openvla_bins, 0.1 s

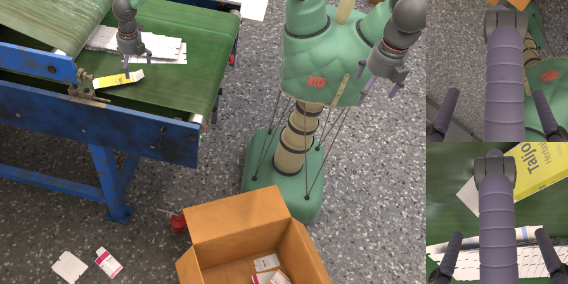R -289 -270 1401, -6 60 80, -95 22 -23, 102. L 415 -131 1035, -6 60 80, -98 -19 7, 102. Camera 1979, 6 -60 -80

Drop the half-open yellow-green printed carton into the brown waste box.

127 133 134 128 128 128 255 128 128 128 128 128 128 255
